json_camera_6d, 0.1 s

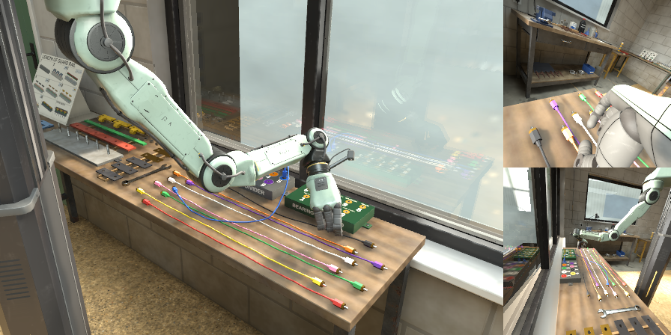R 237 176 1222, 26 93 27, -14 31 -94, 12, tips 22 34 129, 23 79 131, 8 52 89, -14 49 80. Base. Camera 742, 0 -90 -44
{"arm": {"position": [0.237, 0.176, 1.222], "rotation": [0.956, -0.205, -0.208, -0.137, 0.315, -0.939], "gripper": 0.012, "thumb": [0.022, 0.034, 0.129], "index": [0.023, 0.079, 0.131], "middle": [0.008, 0.052, 0.089], "ring": [-0.014, 0.049, 0.080]}, "base": [0.000, 0.000, 0.000]}

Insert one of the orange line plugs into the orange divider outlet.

{"arm": {"position": [0.244, 0.193, 1.218], "rotation": [0.907, -0.188, -0.377, -0.305, 0.326, -0.895], "gripper": 0.012, "thumb": [0.022, 0.034, 0.129], "index": [0.023, 0.079, 0.130], "middle": [0.007, 0.052, 0.089], "ring": [-0.014, 0.048, 0.079]}, "base": [0.000, 0.000, 0.000]}
